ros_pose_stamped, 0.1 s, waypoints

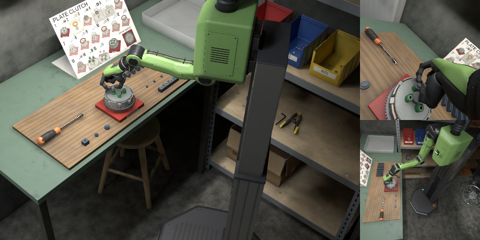R 503 -217 964, 0 0 -100, 98 -18 0, 0, tips 10 36 106, 27 55 108, 6 44 72, -10 41 64. Base. Camera -66 1304 2317, 13 -71 -69, -98 -21 4
pose: {position: {x: 0.5033, y: -0.2165, z: 0.9635}, orientation: {x: -0.768, y: -0.641, z: 0.001, w: 0.001}}
gripper: {position: 0.0000}
thumb: {thumb_x: 0.0095, thumb_y: 0.0358, thumb_z: 0.1061}
index: {index_x: 0.0271, index_y: 0.0553, index_z: 0.1076}
middle: {middle_x: 0.0062, middle_y: 0.0438, middle_z: 0.0722}
ring: {ring_x: -0.0103, ring_y: 0.0410, ring_z: 0.0643}
base: {forward: 0.0000, left: 0.0000, turn_left: 0.000}

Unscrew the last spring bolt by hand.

pose: {position: {x: 0.5041, y: -0.2176, z: 0.9630}, orientation: {x: -0.766, y: -0.643, z: -0.002, w: -0.003}}
gripper: {position: 0.0048}
thumb: {thumb_x: 0.0198, thumb_y: 0.0322, thumb_z: 0.1056}
index: {index_x: 0.0185, index_y: 0.0604, index_z: 0.1076}
middle: {middle_x: 0.0062, middle_y: 0.0438, middle_z: 0.0723}
ring: {ring_x: -0.0103, ring_y: 0.0410, ring_z: 0.0636}
